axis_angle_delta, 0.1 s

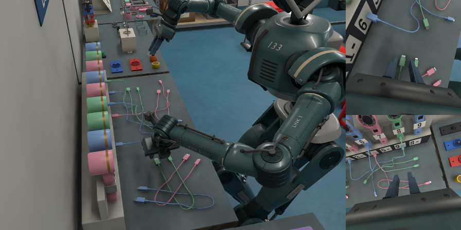R 436 -349 220, 52 0 -86, 0 -100 0, 23. L 501 93 50, 6 -51 -86, -99 -13 0, 31. Base. Camera 627 926 791, -17 -80 -57, -98 22 -1

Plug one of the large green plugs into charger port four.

right position: 0.0 0.0 0.0
left position: 0.0 0.0 -1.8; rotation: -0.10 -0.14 -0.98 0.5
